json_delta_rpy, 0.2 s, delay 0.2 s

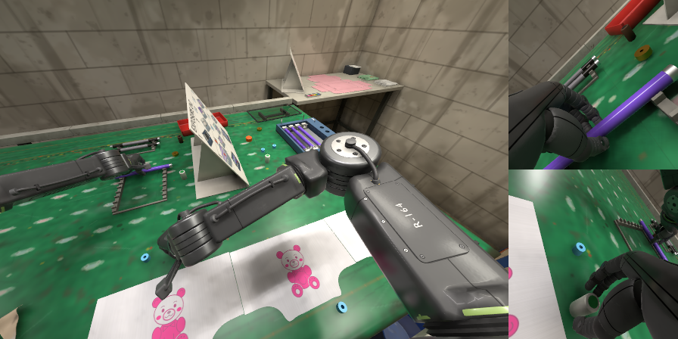R 308 189 29, 0 1 -100, 50 87 1, 33, tips 13 17 104, 20 62 105, 5 62 105, -9 34 56, -18 33 50. L 625 437 22, 24 9 -97, -90 -35 -25, 10, tips 13 -29 105, 19 -51 104, 3 -52 102, -8 -34 56, -18 -33 50. Base. Head 0 42. Camera 137 2 472, 74 0 -67, 0 -100 0

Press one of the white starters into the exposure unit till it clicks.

{"right": {"grip": 0.28, "thumb": {"thumb_x": -0.1, "thumb_y": 6.2, "thumb_z": 0.0}, "index": {"index_x": 0.1, "index_y": -3.6, "index_z": 0.0}, "middle": {"middle_x": 0.0, "middle_y": -5.5, "middle_z": 0.0}}, "left": {"grip": 0.00}}
